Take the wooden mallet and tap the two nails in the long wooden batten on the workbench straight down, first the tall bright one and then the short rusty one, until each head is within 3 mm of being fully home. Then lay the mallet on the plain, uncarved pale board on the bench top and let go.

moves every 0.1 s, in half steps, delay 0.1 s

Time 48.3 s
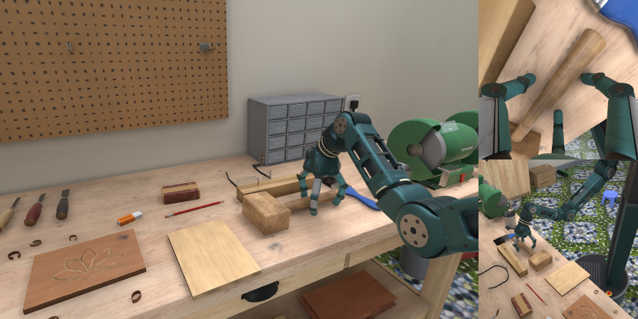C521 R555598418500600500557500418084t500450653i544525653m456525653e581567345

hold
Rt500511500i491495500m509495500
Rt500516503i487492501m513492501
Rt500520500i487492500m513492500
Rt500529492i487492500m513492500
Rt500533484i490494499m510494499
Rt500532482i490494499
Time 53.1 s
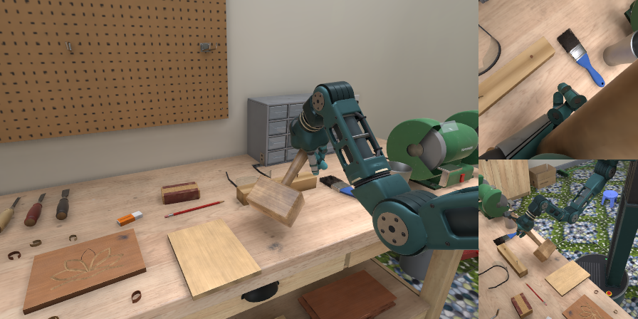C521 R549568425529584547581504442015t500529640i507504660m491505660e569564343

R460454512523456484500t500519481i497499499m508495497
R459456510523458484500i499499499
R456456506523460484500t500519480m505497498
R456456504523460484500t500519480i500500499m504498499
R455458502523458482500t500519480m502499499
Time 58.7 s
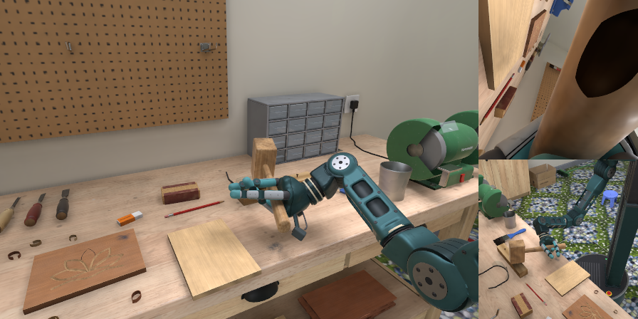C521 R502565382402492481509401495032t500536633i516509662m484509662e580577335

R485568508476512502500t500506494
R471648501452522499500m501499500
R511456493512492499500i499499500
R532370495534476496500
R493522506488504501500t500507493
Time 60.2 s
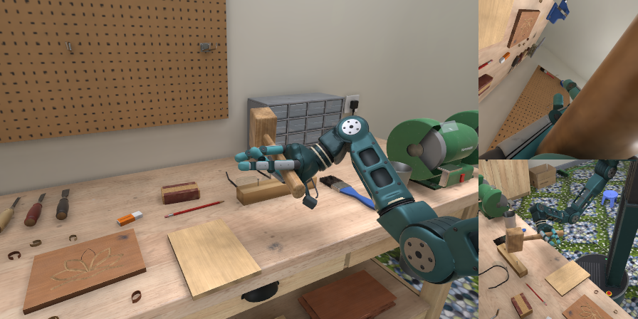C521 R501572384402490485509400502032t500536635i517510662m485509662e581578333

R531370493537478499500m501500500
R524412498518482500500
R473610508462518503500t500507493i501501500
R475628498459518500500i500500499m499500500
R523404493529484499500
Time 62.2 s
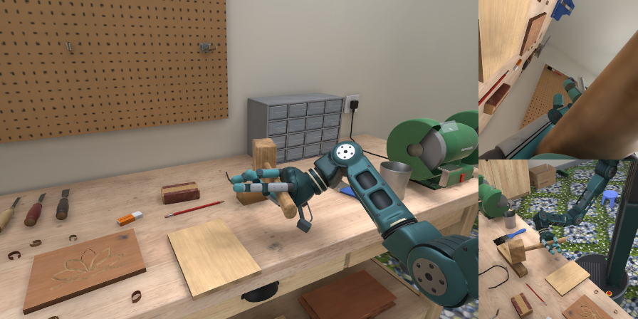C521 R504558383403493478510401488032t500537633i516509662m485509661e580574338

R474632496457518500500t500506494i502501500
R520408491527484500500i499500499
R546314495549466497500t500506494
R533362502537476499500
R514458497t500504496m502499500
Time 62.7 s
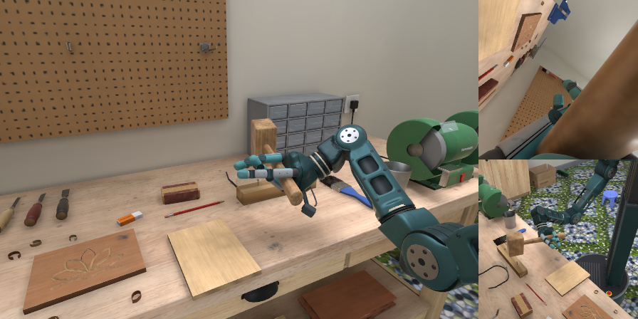C521 R506552383404496473509402482032t500537633i516509661m484509661e580571342

Ri498499500
hold
R500496500t500504496m501500500
R504492499502496508500i499499500
R504496493499492515500m499500500
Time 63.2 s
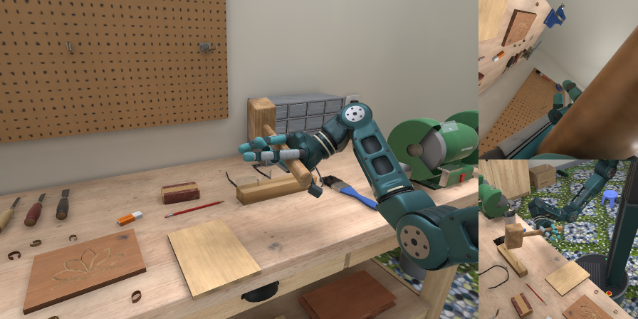C521 R507550382405493470512402483030t500536634i515509662m485508662e580570342

R476596495470512513500
R443718503436538507500i499500500
R469628499465522500500t500502497m499500500
R530388495536482498500
R531398501526478498500t500506494
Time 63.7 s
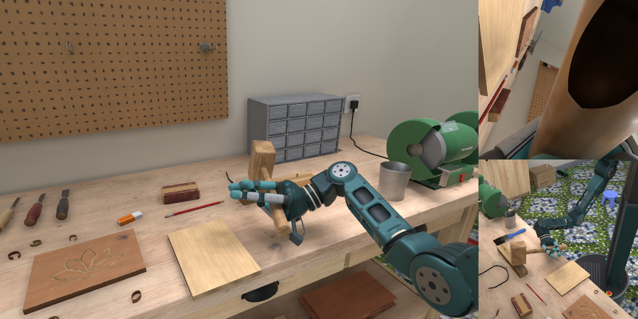C521 R503563381404484478517402496030t500534635i515509662m484509662e581577335

R478590509471514501500t500501499i502501500
R469638497458520498500t500505496i500500499
R516432490520488499500t500501499i502501500
R534374494534478498500t500507493i501500500
R491544506484508500500i499500500
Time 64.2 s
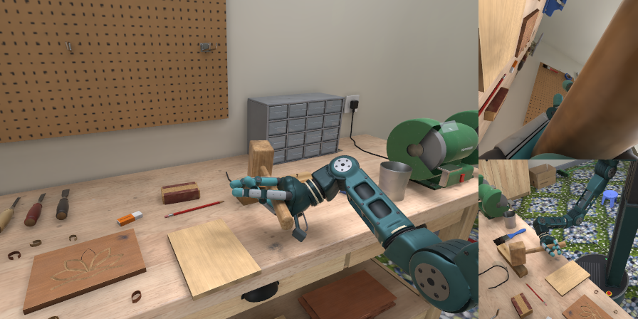C521 R504560381404484475518402493030t500533637i516509662m484509662e581575337

R467646502454524498500t500502498i499499500
R504486493504496499500t500501499
R536360496539476499500t500501499m501499500
R501500506496500501500t500505495
R465652506454524498500
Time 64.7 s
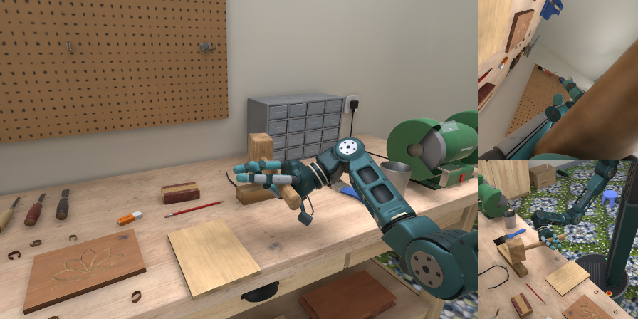C521 R503561383404484477518402494031t500534634i516509662m484509662e581576336

R494534493489502498500
R537352493541476499500t500501500
R511460504506492501500t500505496
R463646509455524500500t500502499
R483580496477510499500t500505495
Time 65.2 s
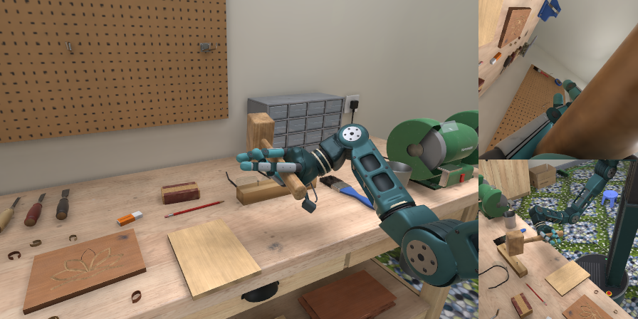C521 R503566382404483479517402498030t500534636i516509662m485509662e581579332

R535362490541476499500
R522426499516486498500t500508492
R469626509459522501500t500507493
R475614498465516500500t500504496
R527388492533480500500t500504496
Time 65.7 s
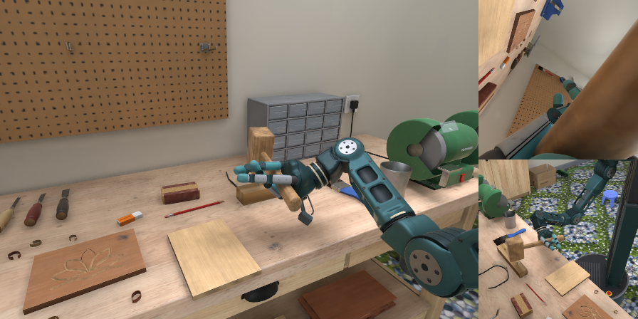C521 R501573382403482485518402503030t500534636i516509662m484509662e581580331

R528398495526480498500t500505495
R477590507471516501500t500506494
R469638499457522500500t500504497
R517434492519488502500t500503497
R534376494534476498500t500506494
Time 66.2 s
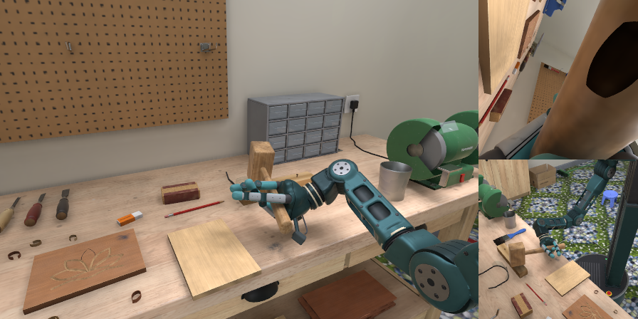C521 R503566381404483479518402498029t500533637i516509662m485509662e581578334

R489544507484508500500t500505495
R464648502454524498500t500502497
R504486493504496501500t500502498
R535360494541476499500t500505495
R499502506496500499500
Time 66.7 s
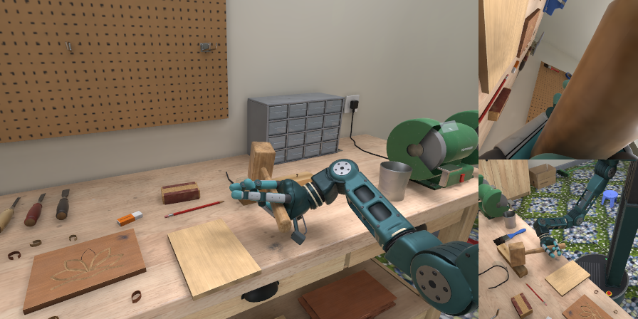C521 R504559381405485474518402491030t500534635i516509662m485509662e581575337

R463652507454526498500t500501499
R494536493490504500500t500501499
R537352491543474500500t500504496
R513454503508490500500t500502498
R463648509455526500500
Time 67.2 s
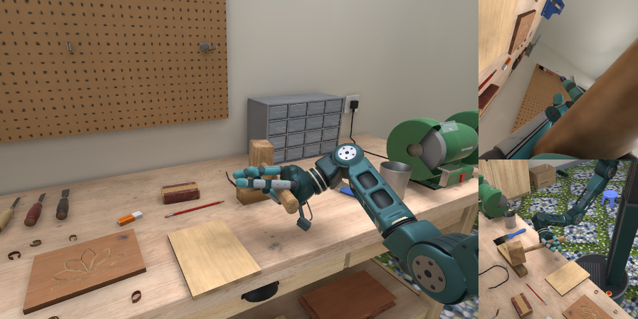C521 R505556381405485472518402489030t500533636i516509662m485509662e581575337

R479596497471514499500t500502498
R531370491539478499500t500502499
R526404498524482498500t500509492
R475602508467518502500
R467644500457522500500t500507493
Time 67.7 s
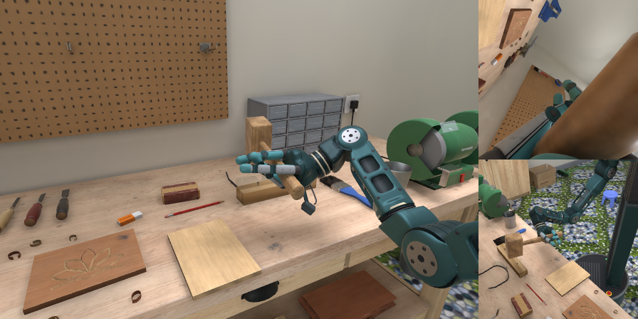C521 R502569383403483481517401501030t500534635i516509662m485509662e581578333

R515440492519490502500t500503497
R549316490551466498500t500503497
R540356497539474499500t500502498
R516450496516490498500
Rt500502498
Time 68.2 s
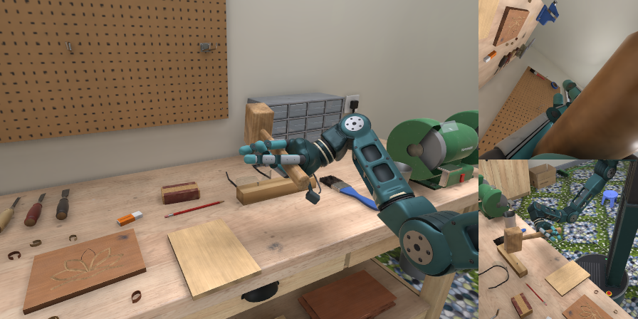C521 R508550381406489467518403484030t500533636i516509662m485509662e581571342

Rt500502498
R498500499
R484572500484514502500t500502498
R456688496451538501500t500507494
R458682489455538500500
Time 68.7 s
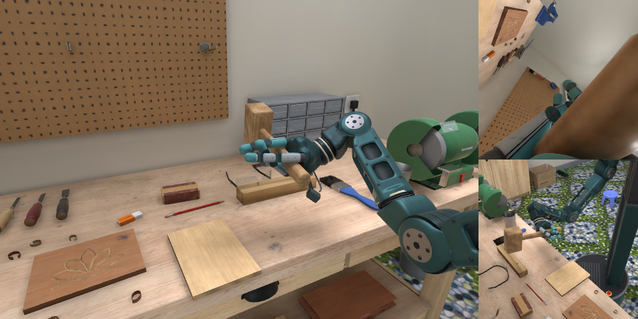C521 R503566381404483480518402498030t500533636i516509662m485509662e582579333

R509472488516500500500
R541354492547476499500t500503497
R505496505500500500500t500503496
R464652504454526498500t500505495
R492534494489504498500
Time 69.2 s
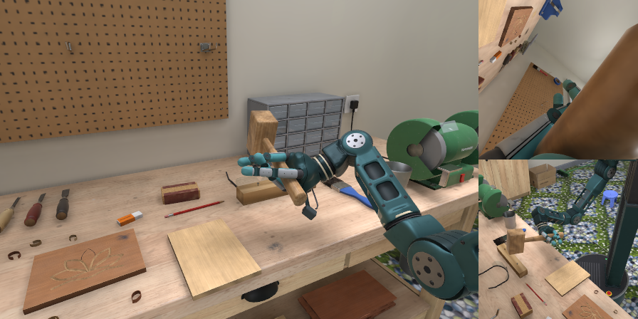C521 R503569380403483483518402497031t500535634i516509662m485509662e582582328

R535350494545474500500
R513456501512492497500t500505495
R466646506456524498500
R485580495477510499500t500504496
R534360494543476500500
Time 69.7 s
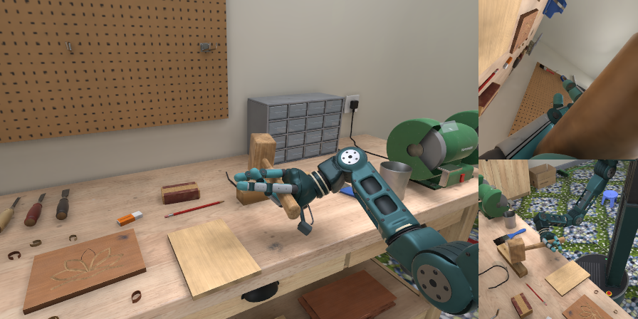C521 R501576380403481488519402502031t500535635i516509662m485509662e582582328

R520420499520486497500
R468626505461522499500t500505495
R474616496465516498500t500504496
R529388493535480502500
R530392497531482499500t500505495
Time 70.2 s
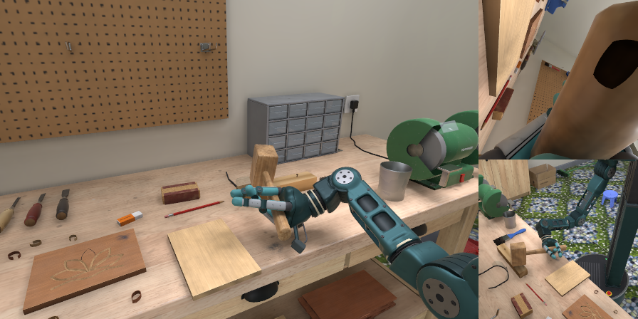C521 R502571380403482484519402497031t500535634i516509662m485509662e582580332

R477590506473516500500
R469640497458520498500
R517436492520488499500t500503497
R534370496538478497500
R489542505487508499500t500505495
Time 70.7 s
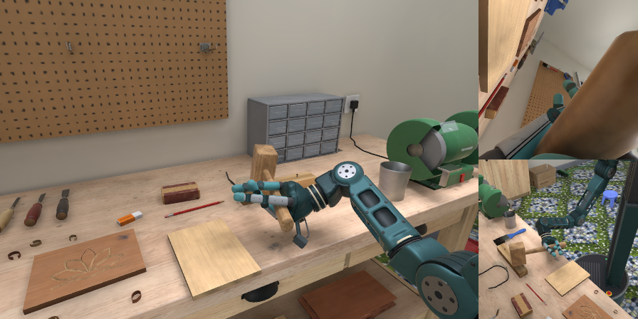C521 R505559380404484476519403487031t500535634i516509662m485509662e582578334

R465648500456524498500t500503497
R504488493504496501500t500503497
R536356496543476500500
R501498504500498498500t500503497
R464654502454524497500t500504496
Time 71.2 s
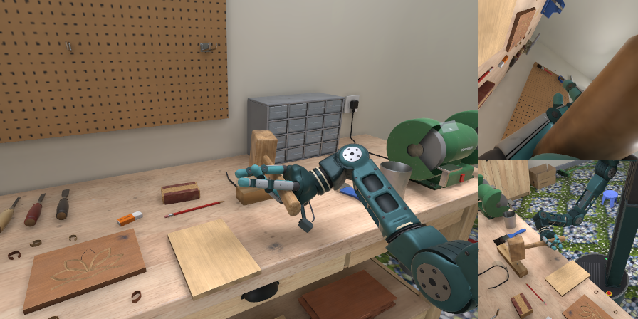C521 R504562381404483479519402490031t500536633i516509662m485509662e582579333

R494538493489502498500
R537352491545474500500t500503497
R513458501512492499500t500504496
R464648504456526498500
R483580496477510497500
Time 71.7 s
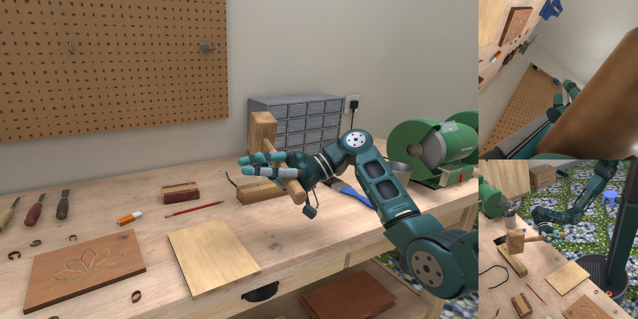C521 R502574381403482486518402500031t500536633i516509662m485509662e582582328

R533364492541476500500t500503497
R522422499520486499500t500504496
R468628505461522499500
R474614496467516498500
R527390492535480500500t500503498
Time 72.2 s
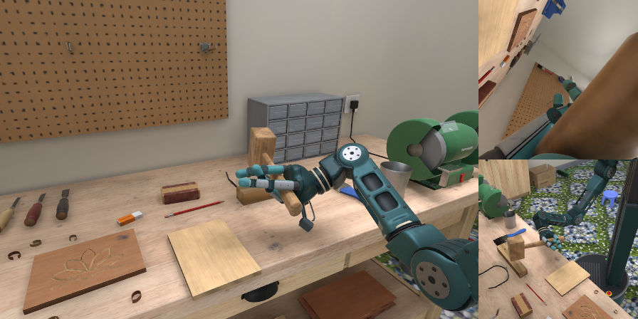C521 R501577380403481487519402503031t500535634i516509662m485509662e582582327

R528394497531482499500t500504496
R477590506473516500500t500506494
R469642497458520498500t500505495
R517436492520488499500t500504496
R534368496539478499500
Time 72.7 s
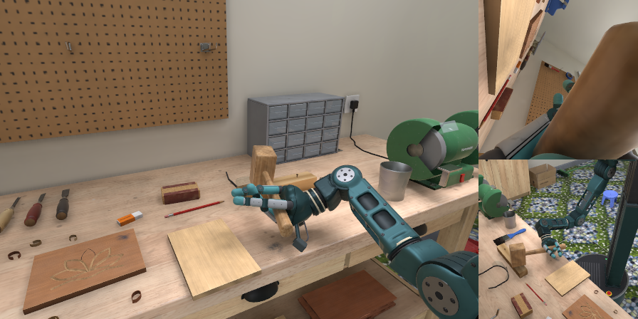C521 R503568380403483481518402495030t500535635i516509662m485509662e582581330

R492534502490506500500t500504496
R463658501452526499500t500504496
R499508494498500500500t500504496
R538352495545474500500t500504496
R511472502508494498500t500504496
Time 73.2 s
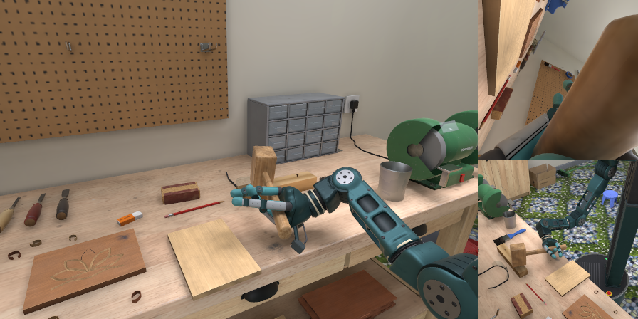C521 R504566380404483480519402493031t500535634i516509662m485509662e582578333

R462656505454526498500t500504496
R480582494477512499500t500504496
R535356492543476500500t500504496
R552316496553466500500
R533398498
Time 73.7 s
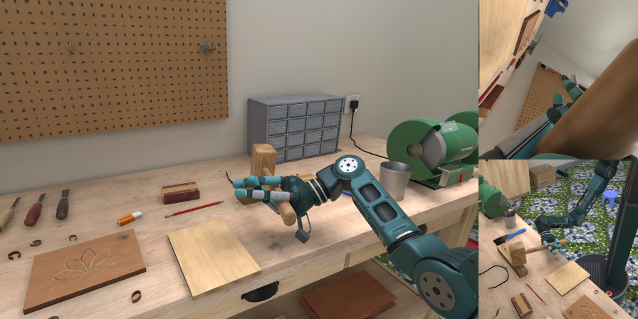C521 R507553379405486471520404481031t500536634i516509662m485509662e582575337

R509482496
hold
R495498497504498499500
R490526500496504499500
R465630506461522501500m499500500
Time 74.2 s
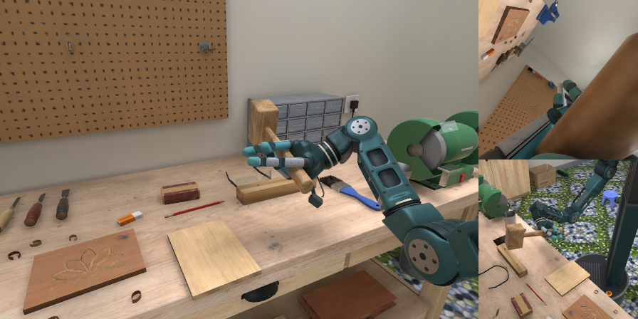C521 R507553379406486469520404482031t500536634i516509662m485509662e582575338

R448700506436532501500
R489552496484504502500
R537372493540476503500i499499500
R513468501508494500500t500504496
R460646505458528496500t500505495
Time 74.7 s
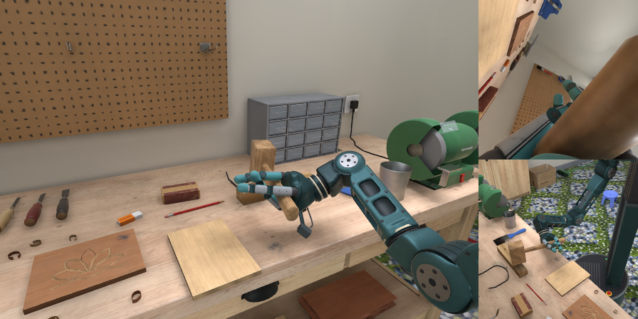C521 R505562380405480475522403492032t500536634i516509662m484509662e582578334

R481576496479512497500t500504496
R539364493542476502500i500500499
R525426500516484500500i502501500m502499500
R465624508460522497500i501501500
R473612498466518496500t500505495
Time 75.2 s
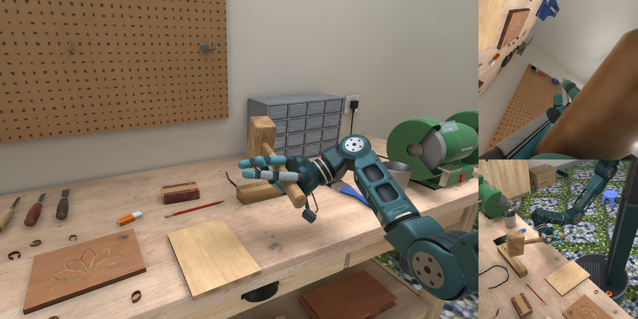C521 R504566380404481478520402495032t500535634i516509661m483510662e582581330

R533388492534480504500t500504497m499500500
R558316492550464504500t500506494m501499499
R538382497534476504500t500505495
R513472495i499499500
Rt500504496
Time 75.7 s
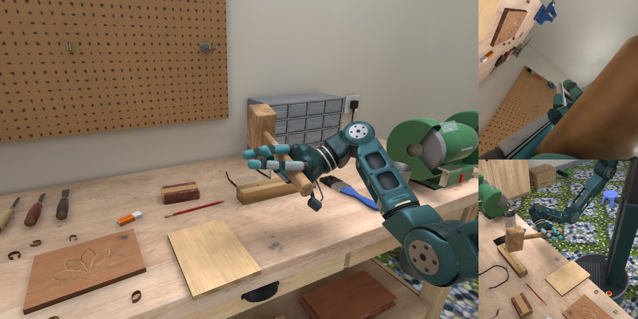C521 R509553379407484466523404484031t500536634i516509662m485509661e583574339

hold
Rm501499500
Ri498499499
hold
Rm500500501
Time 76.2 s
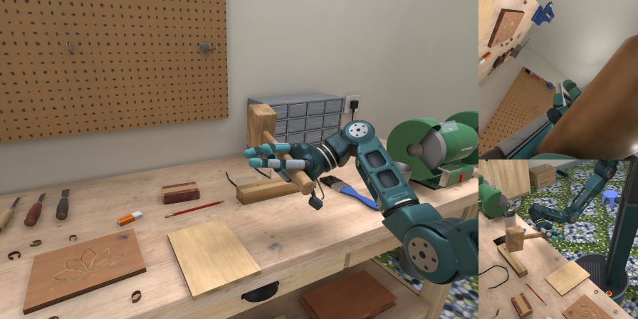C521 R509552379408483466523404485030t500536634i515509661m485508661e583574339

hold
Ri498499500
hold
R504498499506500499500i499499500m502499499
R511502493510494498500
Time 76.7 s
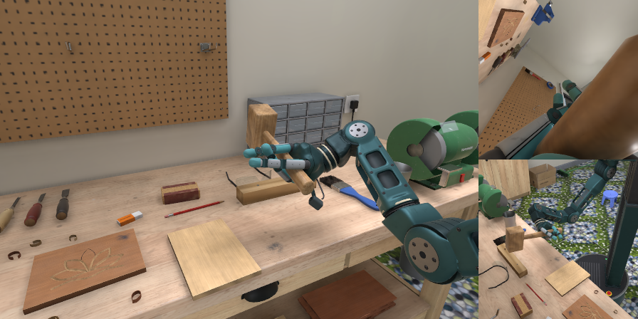C521 R509552379408483466523404485030t500535634i515508662m485508662e583574339

R512526489505492497500
R478634493471514492500m498501500
R444724497440536490500m497502501
R478586495478514495500t500504496i500501500
R539362499544476504500t500504496
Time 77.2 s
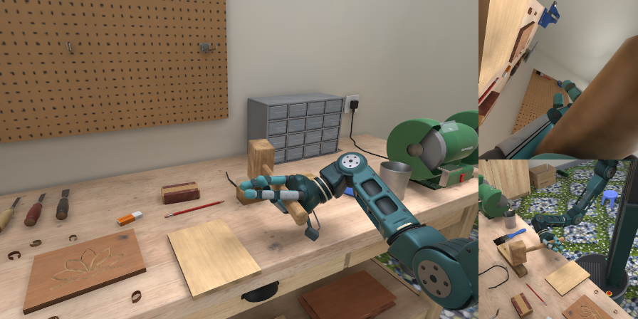C521 R504579378404480479520402503029t500533637i514508661m484509662e583582329

R524424505519484502500
R466624504462522495500t500506494m501499500
R471614492466516494500t500504496
R530386495534480504500t500504496m501500500
R531394501525480502500m499501500
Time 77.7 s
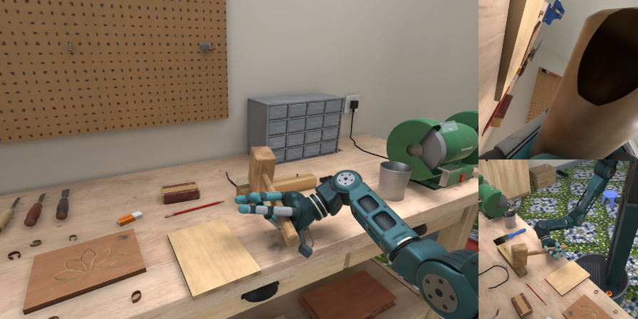C521 R507568377406483470519402493030t500533636i515509662m484509662e583579333

R477588506471516499500t500507494m500500499
R466636496458520496500t500506495m501499499
R519432493521488503500t500505495
R538378497533478502500t500506493m502499500
R489540505484508500500
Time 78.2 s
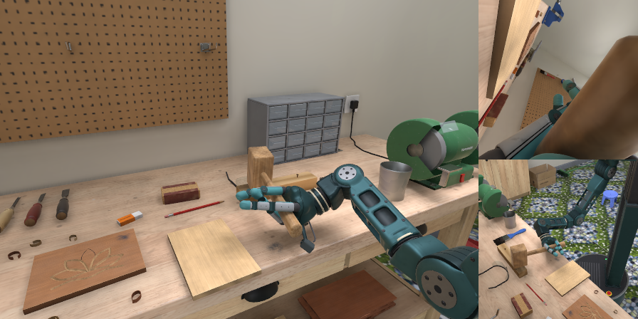C521 R508562377407484467521403487032t500535634i516509662m484510662e583577335

R463648499453524495500t500505495
R505482495504496501500t500502498
R551322498552468504500t500504497
R546344503543472506500t500504497
R520440499519488502500t500505495
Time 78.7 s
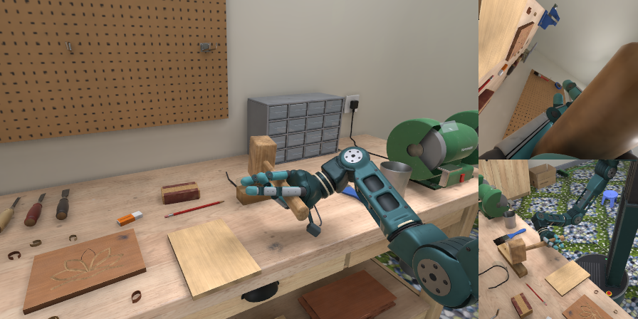C521 R510556377409486462522404483030t500534635i516509662m485509662e583574339

R505490497
hold
Rm499500500
hold
Rt500503497
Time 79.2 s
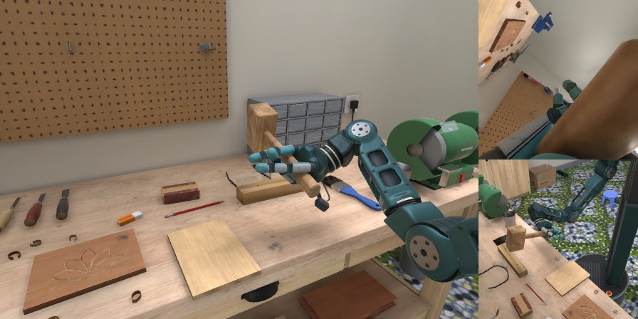C521 R512554377409486460523404482031t500536634i516509662m485509662e583574339

hold
hold
hold
hold
R530492513506502499500
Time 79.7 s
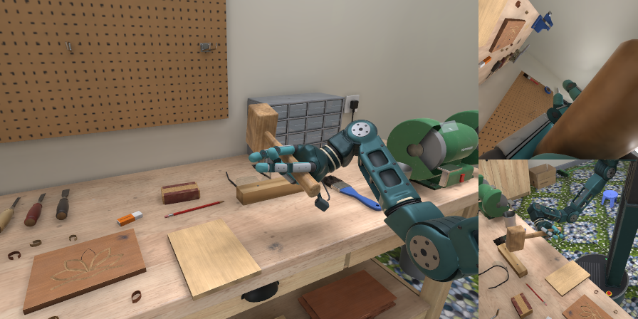C521 R512554377410486460523404482031t500536634i516509662m484509662e583574339

R562488528506504499500
R588486541508508498500t500504496
R599486544508510498500
R595484545508510498500
R577508539502510500500
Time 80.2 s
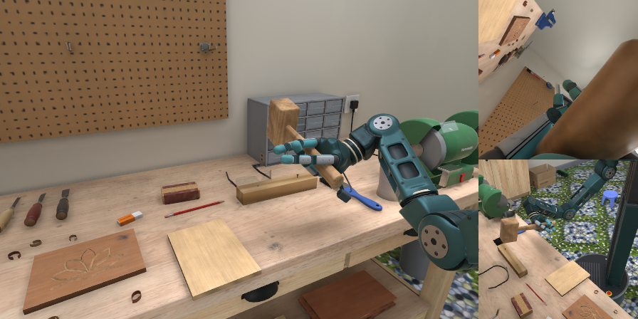C521 R533551388407488466521405479031t500535634i516509662m484509662e594571344

R517624527465524500500
R464722513434536501500i499499500
R479586497477512499500t500503498
R530360495547480497500t500504496
R518418498524486496500
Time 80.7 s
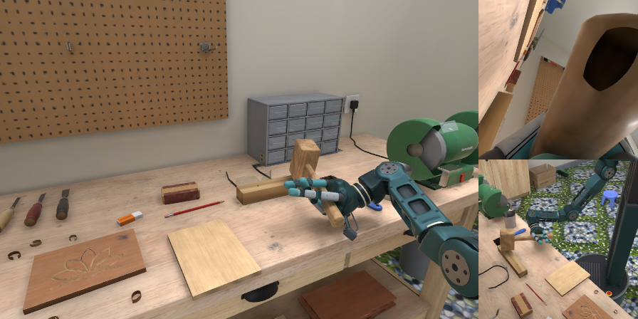C521 R534569391404482481519402493030t500534636i515509662m484509662e597575340

R470626503461518499500t500505495i500500499
R474616494465514500500t500504496i500500499
R523386494537482499500i501500500
R526388498532482497500m501499500
R478590503471514501500
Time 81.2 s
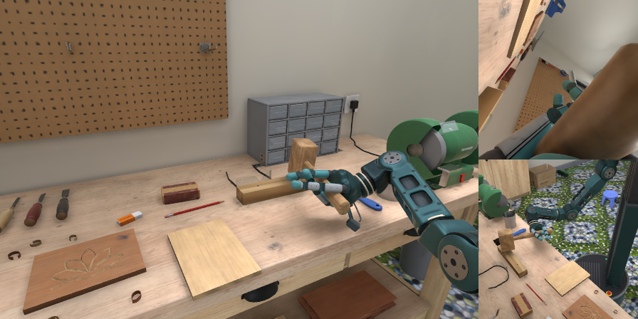C521 R536559392405485474520403484031t500534635i516509661m484509662e597573342

R470640495457520500500t500504497
R513436493520488499500t500504497
R530368497540480497500t500505495m499500500
R490542502488506501500t500506493m500500499
R467654498452522499500m499500500
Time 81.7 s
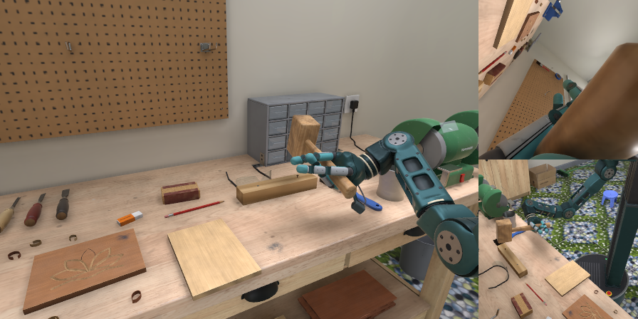C521 R535566392404483478519402490032t500535634i516509662m484509662e596576339

R503486493504496499500t500505495m501500500
R532354497545478498500t500504497
R500498502500500500500
R465656500453522501500
R492538494487502499500t500504496
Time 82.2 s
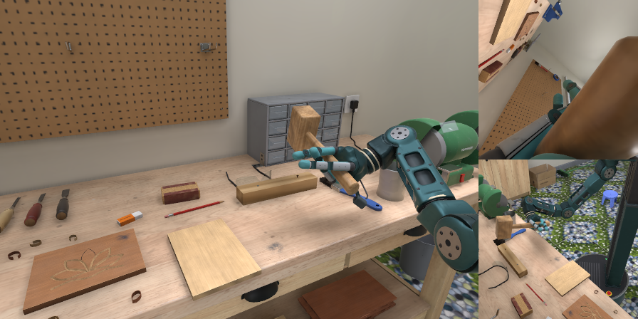C521 R534571392403483481519402494031t500535635i516509662m484509662e596579335

R532350497547478497500t500504495
R511452502512492499500
R466652502453522501500
R480596494471512499500t500501499
R530368495541478499500t500501500
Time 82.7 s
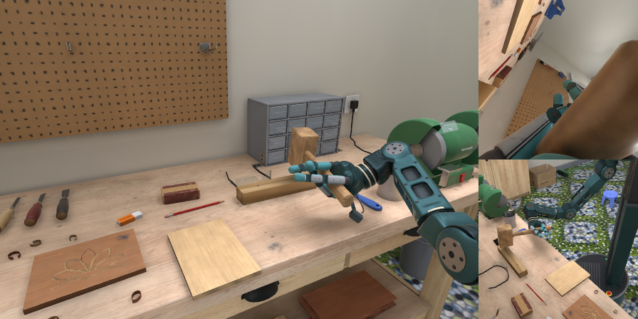C521 R533576392403481485520402498030t500534635i516509662m484509662e596579335

R524398498528482497500t500505495
R476604502469516501500t500502498
R468646495457520500500t500503497
R513440495518490500500
R534354498542478496500t500506494
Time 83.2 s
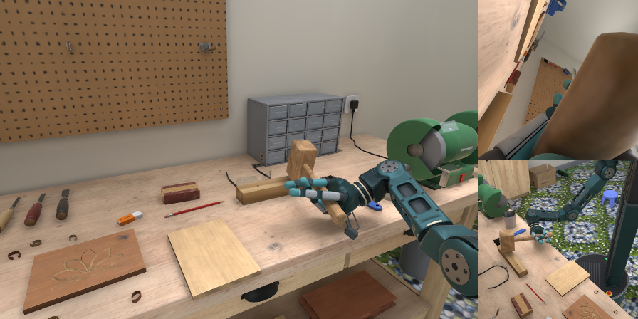C521 R534569391404482480519402493029t500532637i516509662m484509662e596577338

R499518502494504499500t500502498
R463664501453524501500t500502498
R490540494490504500500t500501499
R534346496547476497500t500506495
R516434500518490496500
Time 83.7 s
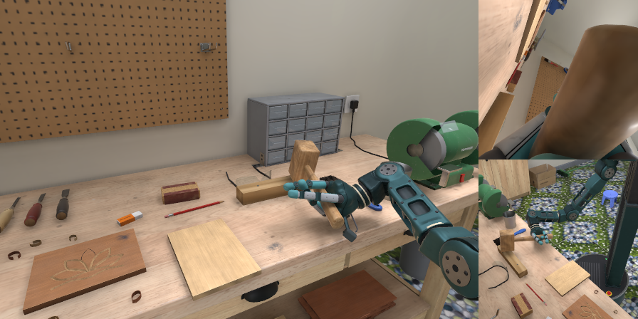C521 R534569391404483479520402492029t500532637i516509662m485509662e597574340

R469642501457522500500t500507493
R474620494465516500500t500503497
R523392494535482500500t500503497
R531374499536480498500t500501499
R486564503480510501500t500502498
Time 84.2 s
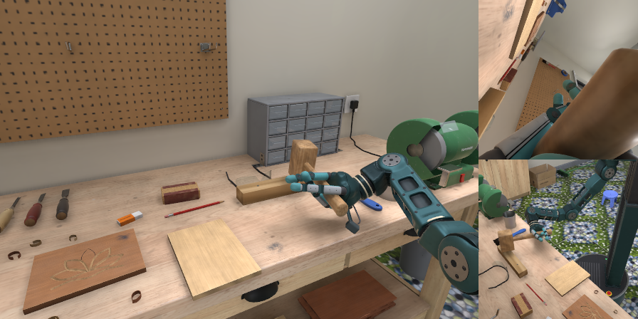C521 R536560392405485473520403483030t500533636i516509662m484509662e597573342

R464662496451522499500t500502498
R501492494504496499500
R540318497557474497500t500502499
R540338497549476497500t500507494
R519436495522488499500t500508492
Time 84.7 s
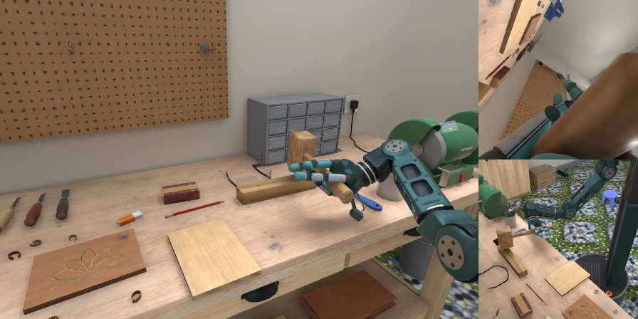C521 R538553391406488469519405477029t500532638i516509662m485509662e597570345

R503494495t500507492
Rt500505495i499499500
hold
R486560501484510500500
R456688504445532503500t500505495
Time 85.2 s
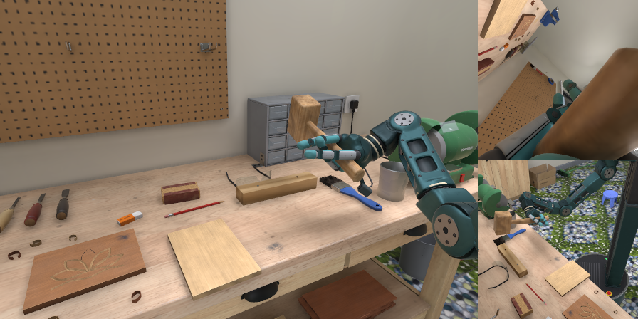C521 R538553391406487468520405478031t500535635i516509662m485509662e597571344

R459678500447530502500t500504496
R509466494513496501500i498499499
R534360496545480498500i499500500
R497518503496504499500t500506495
R465650500454522498500t500505495
